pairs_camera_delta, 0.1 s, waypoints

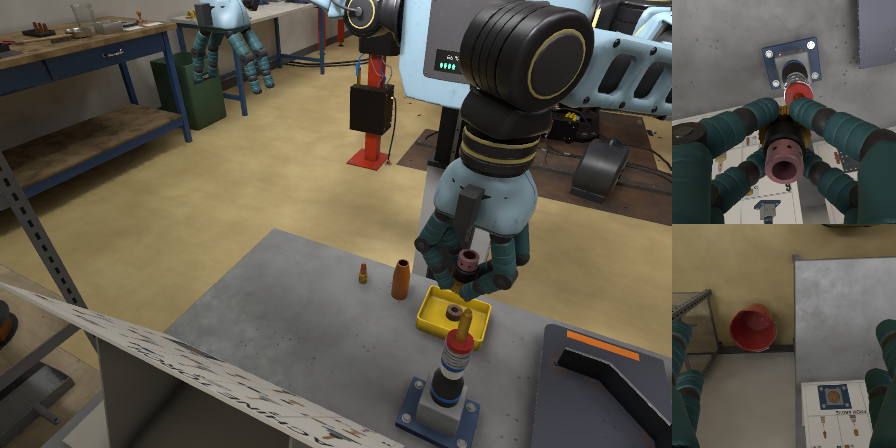R -185 -261 707, 1 81 59, 88 28 -39, 112, tips 19 -66 131, 19 66 131, -19 66 131, -19 -66 131. L 136 54 418, 0 81 59, 77 37 -51, 5, tips 19 11 129, 19 -11 129, -19 -11 129, -19 12 129. Base. Camera 554, 0 -81 -59

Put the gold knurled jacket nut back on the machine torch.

R: position x=+0 y=+0 z=+0 rotation rx=+0.0 ry=+0.0 rz=+0.1 thumb thumb_x=+0 thumb_y=+0 thumb_z=+0 index index_x=+0 index_y=+0 index_z=+0 middle middle_x=+0 middle_y=+0 middle_z=+0 ring ring_x=+0 ring_y=+0 ring_z=+0 | L: position x=+6 y=+21 z=-5 rotation rx=-0.3 ry=-0.4 rz=-0.3 grip=-5 thumb thumb_x=-1 thumb_y=-9 thumb_z=-4 index index_x=+0 index_y=+16 index_z=-7 middle middle_x=+0 middle_y=+16 middle_z=-8 ring ring_x=+0 ring_y=-17 ring_z=-8 | base forward=+0 left=+0 turn_left=+0.0
